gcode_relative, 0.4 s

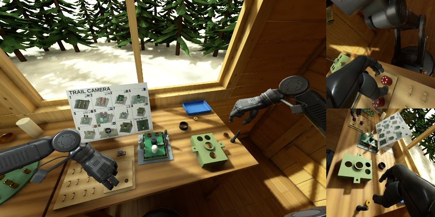R 376 -451 173, 0 1 -100, 49 87 1, 23, tips 15 20 125, 15 73 126, 6 44 74, -10 40 66, -21 39 59. L 291 160 57, 0 0 -100, 62 78 0, 38, tips 15 -20 124, 24 -73 125, 7 -74 125, -10 -40 66, -22 -39 59. Base. Camera 95 -20 565, 74 -17 -65, -22 -98 1

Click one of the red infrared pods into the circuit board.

T2 G91 G1 X-0.4 Y-1.9 Z-21.4 A0.1 B0.5 C0.0 S38.4
